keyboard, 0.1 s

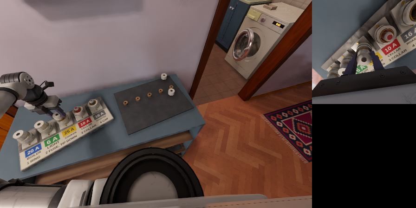R -487 531 325, 0 100 0, 99 0 16, 39. Base. Camera 1423, 0 80 60, 100 0 0

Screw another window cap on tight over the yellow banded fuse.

> e13 x8
